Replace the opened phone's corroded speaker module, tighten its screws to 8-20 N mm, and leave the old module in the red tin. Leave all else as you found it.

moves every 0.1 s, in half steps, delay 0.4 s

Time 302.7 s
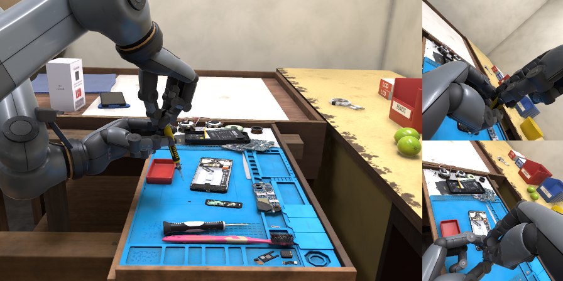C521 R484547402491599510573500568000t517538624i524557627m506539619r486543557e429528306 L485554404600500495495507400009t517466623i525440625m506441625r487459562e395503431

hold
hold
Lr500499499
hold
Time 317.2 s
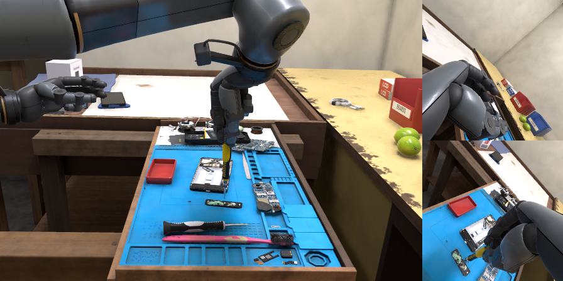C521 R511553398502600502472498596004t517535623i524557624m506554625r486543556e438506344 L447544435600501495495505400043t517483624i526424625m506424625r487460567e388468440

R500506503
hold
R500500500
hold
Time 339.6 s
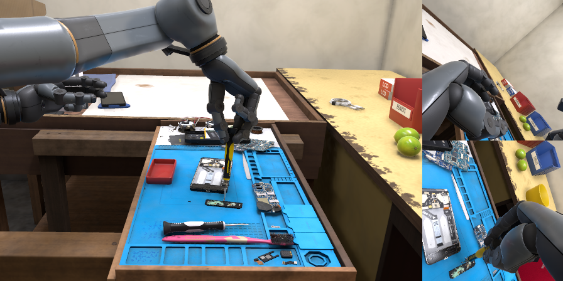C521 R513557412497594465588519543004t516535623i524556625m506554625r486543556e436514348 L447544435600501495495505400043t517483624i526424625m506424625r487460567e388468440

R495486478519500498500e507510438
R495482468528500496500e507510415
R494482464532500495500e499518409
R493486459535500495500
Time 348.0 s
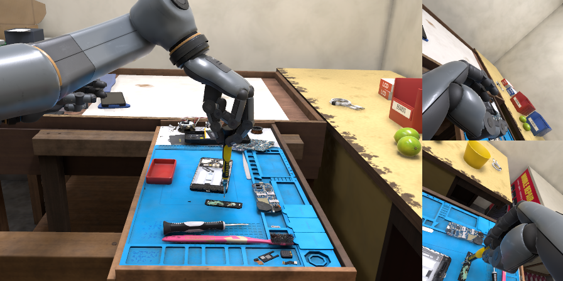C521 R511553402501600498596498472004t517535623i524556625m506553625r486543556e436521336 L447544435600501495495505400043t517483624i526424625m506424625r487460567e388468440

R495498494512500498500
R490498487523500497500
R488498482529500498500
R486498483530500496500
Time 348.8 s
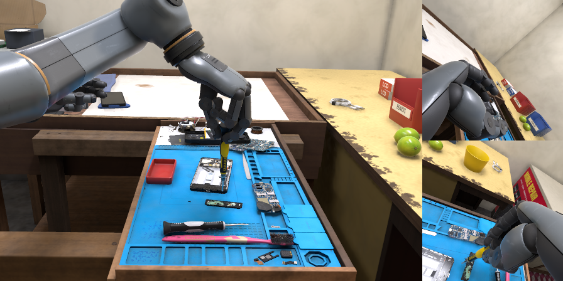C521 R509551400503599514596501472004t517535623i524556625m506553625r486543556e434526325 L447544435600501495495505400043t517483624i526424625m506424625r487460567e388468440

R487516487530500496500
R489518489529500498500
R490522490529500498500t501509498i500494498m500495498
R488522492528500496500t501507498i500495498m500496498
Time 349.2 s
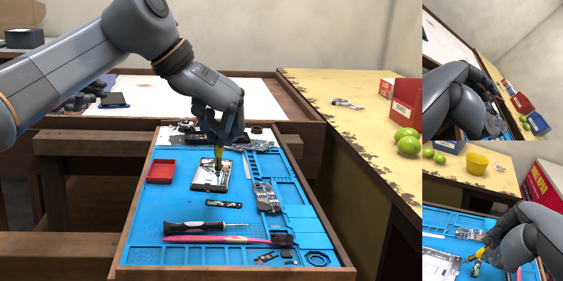C521 R507553398506593535596505472004t516535623i524556625m506553625r486543556e430532313 L447544435600501495495505400043t517483624i526424625m506424625r487460567e388468440

R492514493518500496500
hold
hold
hold
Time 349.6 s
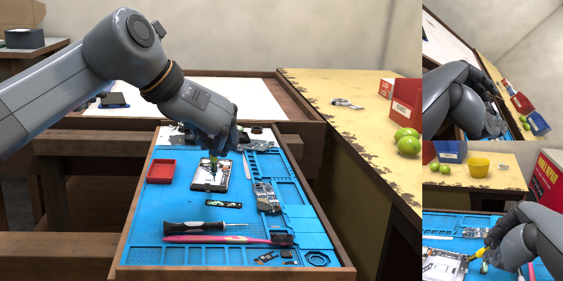C521 R504557396508583555596508474004t516535624i524556625m506554625r486543556e423540305 L447544435600501495495505400043t517483624i526424625m506424625r487460567e388468440

R496504498
R490506497
R490506497
R493504498
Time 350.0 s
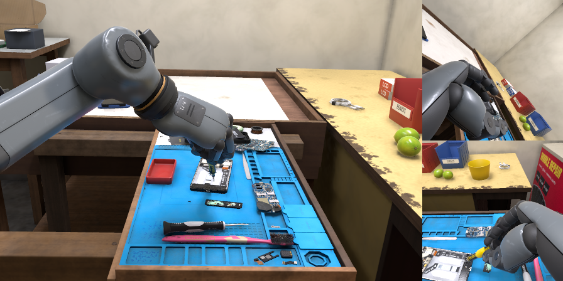C521 R504558396509580559596509474004t516534623i524556624m506554625r486543556e421541304 L447544435600501495495505400043t517483624i526424625m506424625r487460567e388468440

hold
hold
hold
R499500498
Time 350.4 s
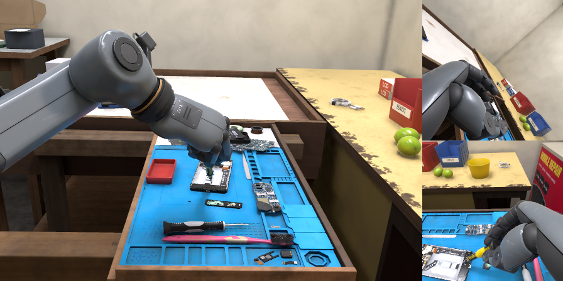C521 R502559395509580559596509474004t516534623i524556624m506554625r486543556e420541303 L447544435600501495495505400043t517483624i526424625m506424625r487460567e388468440

R500502497
R500502497
R499502498
R499502498
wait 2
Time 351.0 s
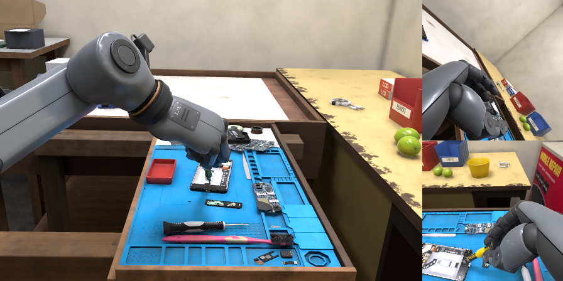C521 R502559395509580559596509474004t516534623i524556624m506554625r486543556e420542303 L447544435600501495495505400043t517483624i526424625m506424625r487460567e388468440

hold
hold
R499498498
hold
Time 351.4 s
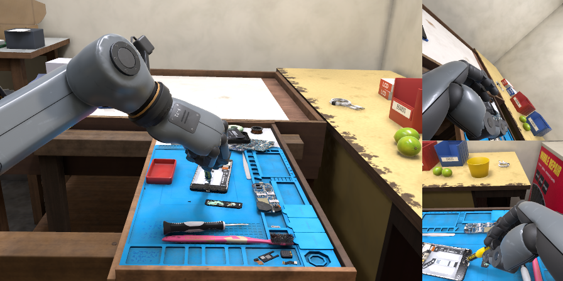C521 R502560394509580559596509474004t516534623i524556624m506554625r486543556e420542302 L447544435600501495495505400043t517483624i526424625m506424625r487460567e388468440

R500500497t502508497
R500500497
hold
R499500498
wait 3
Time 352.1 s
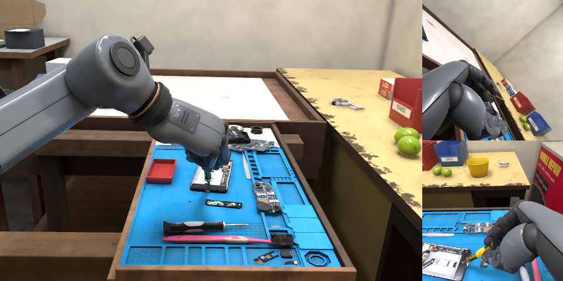C521 R502560394509580559596509474004t517534623i524556624m506553624r486543556e420542302 L447544435600501495495505400043t517483624i526424625m506424625r487460567e388468440

hold
hold
Rt501509498
hold
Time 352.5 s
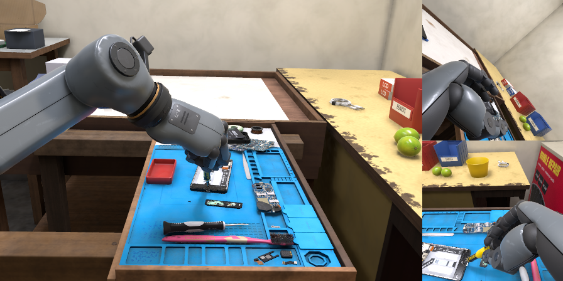C521 R502560394509580559596509474004t517534623i524556624m506553624r486543556e420542302 L447544435600501495495505400043t517483624i526424625m506424625r487460567e388468440

Rt501510498
R500496500
R500494500
R498492501
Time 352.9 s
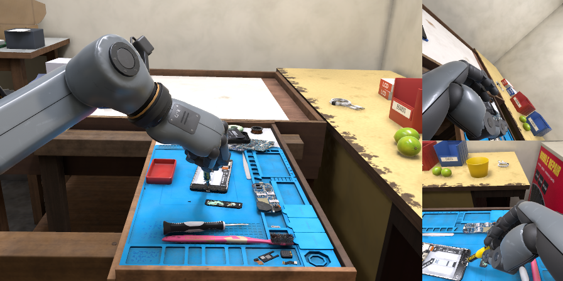C521 R502560394509580559596509474004t517534623i524556624m506553624r486543556e420542302 L447544435600501495495505400043t517483624i526424625m506424625r487460567e388468440

R498494501
hold
R500498500
hold
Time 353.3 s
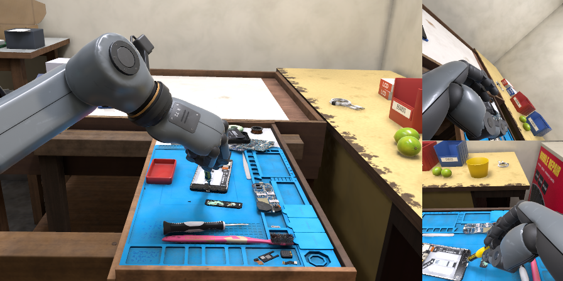C521 R502559394509580559596509474004t517535623i524557625m506554625r486543556e420541302 L447544435600501495495505400043t517483624i526424625m506424625r487460567e388468440

hold
hold
hold
hold
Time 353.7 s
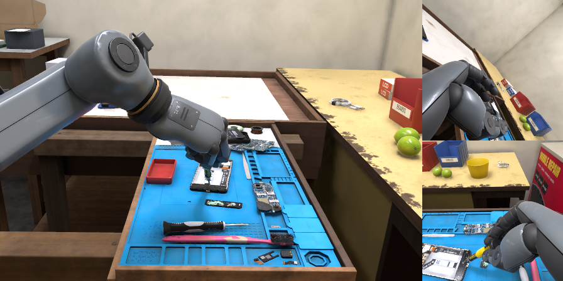C521 R502558394509580559596509474004t517535623i524557625m506554625r486543556e420541302 L447544435600501495495505400043t517483624i526424625m506424625r487460567e388468440

hold
hold
hold
hold
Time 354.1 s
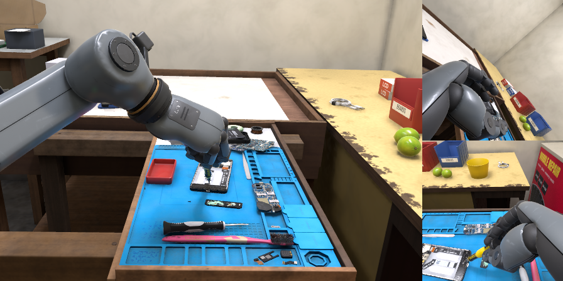C521 R502558394509580559596509474004t517535623i524557625m506554625r486543556e420541302 L447544435600501495495505400043t517483624i526424625m506424625r487460567e388468440

hold
hold
hold
R497500502
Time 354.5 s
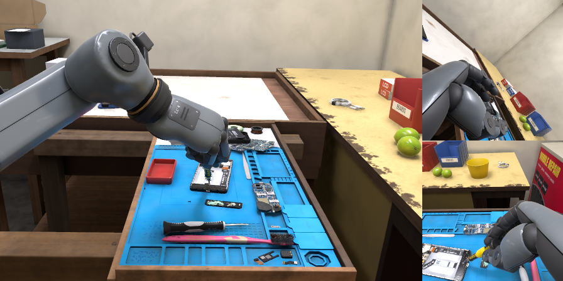C521 R502558394509580559596509474004t517535623i524557625m506554625r486543556e420541302 L447544435600501495495505400043t517483624i526424625m506424625r487460567e388468440

R494500502
R492500503
R494498502
R496498501
hold
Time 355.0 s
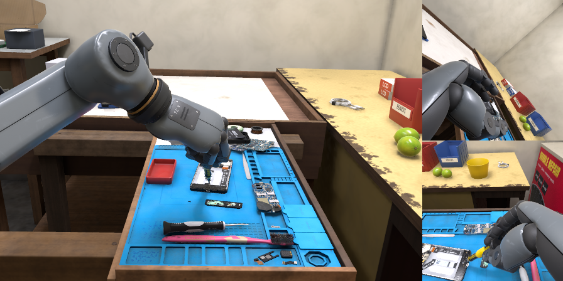C521 R501559394509580559596509474004t517535623i524557625m506554625r486543556e420541302 L447544435600501495495505400043t517483624i526424625m506424625r487460567e388468440

hold
R510500497506502513500t501511496i500493497m500494497r500499501
R521500491511504527500t501517494i499490496m500492496e516482510
R525502490512506531500
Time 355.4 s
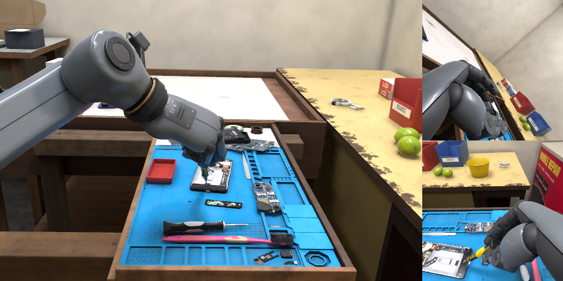C521 R500558394509580559596509474004t517535623i524557625m506554625r486543556e420542302 L447544435600501495495505400043t517483624i526424625m506424625r487460567e388468440

R526502487512506531500t502517494
R523506490510506533500m500491496
R523506490512506531500t502514495i499492497m500493496
R523512490512506531500
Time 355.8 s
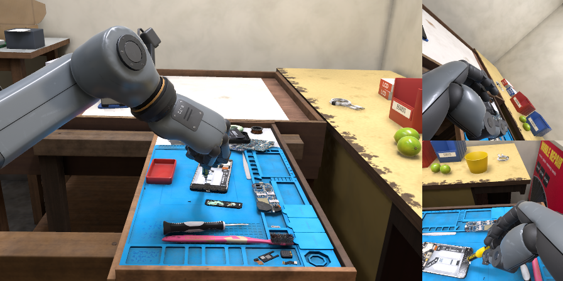C521 R503558393500578563594522473003t516535623i524556624m506554625r486543557e422539304 L447544435600501495495505400043t517483624i526424625m506424625r487460567e388468440

R523514490512506531500
R520516489512506531500
R518518491512508531500
R517520489511508530500
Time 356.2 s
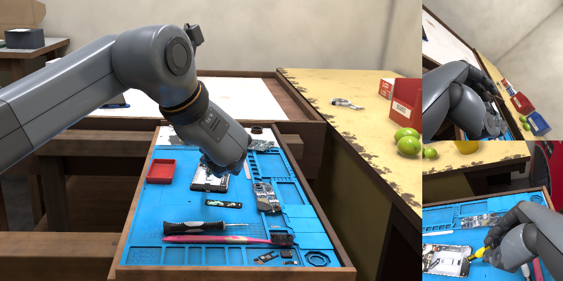C521 R507560391485570570584546472003t516536623i524556624m506554625r486542557e425537308 L447544435600501495495505400043t517483624i526424625m506424625r487460567e388468440

R515518490510506528500
R509512495506502518500
hold
hold
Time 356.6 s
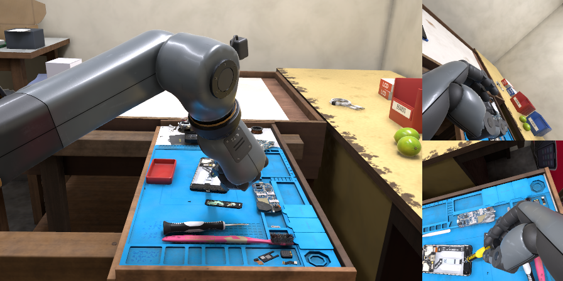C521 R511563390474558577569567473003t516536623i524557624m506554624r486542557e428535314 L447544435600501495495505400043t517483624i526424625m506424625r487460567e388468440

hold
hold
hold
R502504499
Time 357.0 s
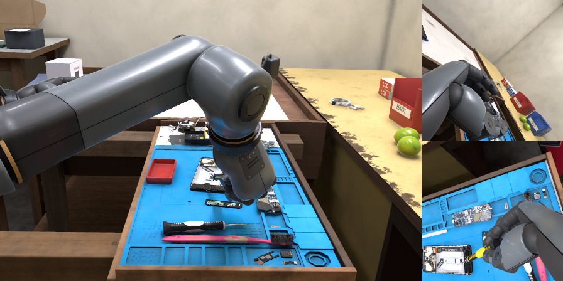C521 R513565389469551580561575475003t516536623i524557624m506554624r486542557e430534317 L447544435600501495495505400043t517483624i526424625m506424625r487460567e388468440

R502508496
R502510496
R502510499
R500506500
R500502500
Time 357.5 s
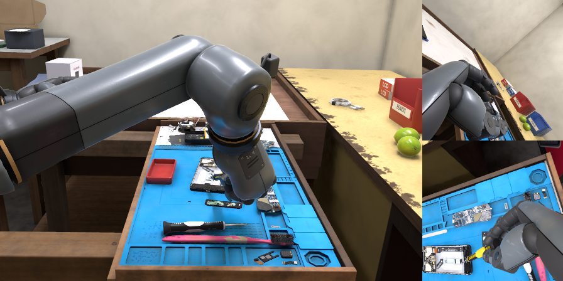C521 R513566388469552580561575475003t516536623i524557624m506554624r486542557e430534317 L447544435600501495495505400043t517483624i526424625m506424625r487460567e388468440

hold
hold
hold
R500502500
